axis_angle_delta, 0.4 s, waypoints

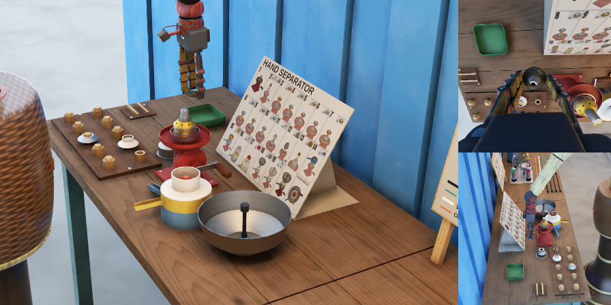R 668 250 180, 5 2 -100, 4 -100 -2, 57. Camera -122 -1538 956, 40 80 -45, 90 -44 1

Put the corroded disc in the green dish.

position: 7.1 11.3 -7.8; rotation: 0.52 -0.85 -0.01 4.8; gripper: 4.8
